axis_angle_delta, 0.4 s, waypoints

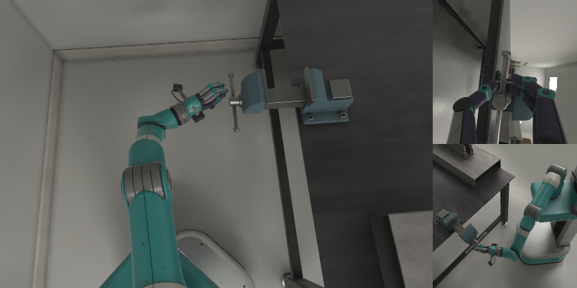R 568 321 782, 95 -28 -12, 14 6 99, 18, tips 0 -18 122, 10 16 123, -10 14 122. Camera 249 74 1582, 23 19 -96, 65 -76 1

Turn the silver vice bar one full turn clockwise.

position: -3.9 -1.5 0.2; rotation: -0.95 0.29 0.11 50.8; gripper: 3.0; thumb: 0.0 -0.5 0.0; index: 0.0 0.6 0.0; middle: 0.0 0.8 0.0
